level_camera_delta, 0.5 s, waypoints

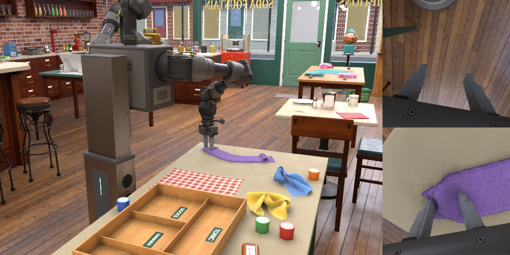R 92 641 1939, 3 100 -5, 57 -6 -82, 40. L -255 409 2157, -1 100 0, -86 0 52, 59. Base. Camera 657, 0 26 96, 100 0 0

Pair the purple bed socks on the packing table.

R502501497502500501490 L500500500500500500500 B500500500
